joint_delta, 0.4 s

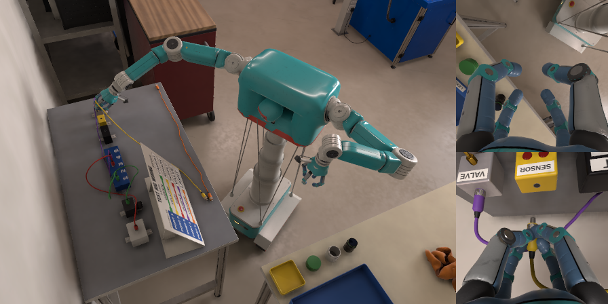R joints 45 87 -63 63 71 -35 -1, 510 -775 128, 52 -46 -72, 85 22 48, 4, tips 0 -2 121, 6 0 123, 0 15 122, -14 0 122. L joints 61 84 -34 128 -72 97 -45, 344 307 271, 6 -11 -99, -29 -95 9, 39, tips 0 26 123, 26 0 123, 0 -26 123, -26 0 123. Torso joints 489. Base. Camera 1212 445 1419, -53 -32 -78, -58 81 6

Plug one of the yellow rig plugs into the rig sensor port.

R498493495509487485512496t500518486i470500474m500470479r528500479 L500500500500500500500501t500500500i500500500m500500500r500500500 B500500500
